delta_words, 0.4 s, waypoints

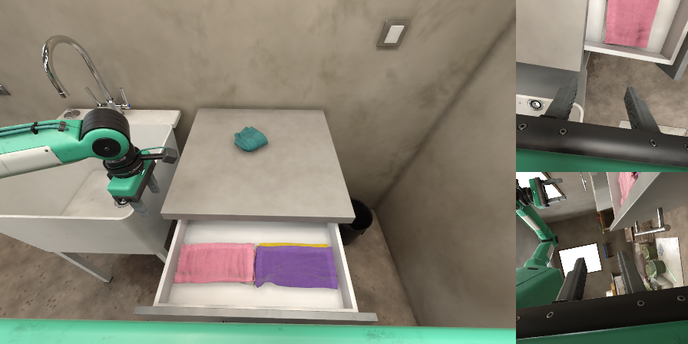R 163 578 16, -93 7 37, 6 100 -3, 40. L -269 457 308, 0 100 -1, -3 -1 -100, 60. Base. Camera 1459, 0 75 66, 100 0 0

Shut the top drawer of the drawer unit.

R left 73 down 82 near 8 tipnear 1 cw 24 tipright 1 L near 1
